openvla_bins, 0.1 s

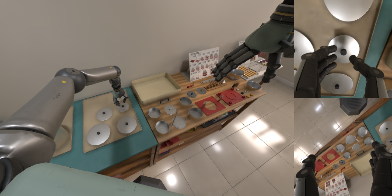R 311 -73 343, 0 67 74, -98 -14 13, 126, tips 0 -75 145, 23 74 147, 0 74 147, -23 74 147. L -218 35 891, 1 68 73, 92 -29 26, 29, tips 0 24 145, 23 -22 147, 0 -22 146, -23 -22 146. Base. Camera 753, 0 -67 -74

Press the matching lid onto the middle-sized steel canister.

128 128 128 128 128 128 255 128 128 128 128 128 128 128 128 128 128 128 128 129 135 137 128 128 128 60 128 128 128 128 128 128 128 128 128 128 128 128 128 128 128
